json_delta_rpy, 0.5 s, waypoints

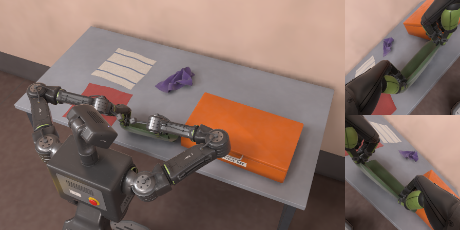R 416 -76 119, -1 4 -100, 98 22 0, 0, tips 12 39 125, 17 52 126, 4 52 125, -13 47 122, -28 49 110. L 416 95 113, -2 -7 -100, -96 30 0, 0, tips 14 -40 125, 19 -52 126, 4 -52 125, -12 -47 121, -28 -49 109. Base. Camera -629 -660 1562, 61 29 -74, 41 -91 -2

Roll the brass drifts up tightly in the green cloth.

{"right": {"position": {"x": -11.2, "y": 0.4, "z": -25.0}, "rotation": {"roll": 0.0, "pitch": 0.1, "yaw": 0.0}, "thumb": {"thumb_x": 6.2, "thumb_y": 29.3, "thumb_z": -12.6}, "index": {"index_x": 2.5, "index_y": -18.0, "index_z": -6.9}, "middle": {"middle_x": 0.8, "middle_y": -6.4, "middle_z": -2.9}, "ring": {"ring_x": 0.0, "ring_y": 0.6, "ring_z": -0.1}, "little": {"little_x": 0.1, "little_y": 0.4, "little_z": 0.0}}, "left": {"position": {"x": -11.2, "y": 0.4, "z": -25.0}, "grip": 0.01, "thumb": {"thumb_x": 3.7, "thumb_y": -29.5, "thumb_z": -13.1}, "index": {"index_x": 0.5, "index_y": 17.5, "index_z": -6.8}, "middle": {"middle_x": 1.3, "middle_y": 6.7, "middle_z": -3.1}, "ring": {"ring_x": 0.0, "ring_y": 0.1, "ring_z": 0.0}, "little": {"little_x": 0.1, "little_y": -0.7, "little_z": 0.0}}, "base": {"forward": 0.3, "left": 0.0, "turn_left": 0.0}}
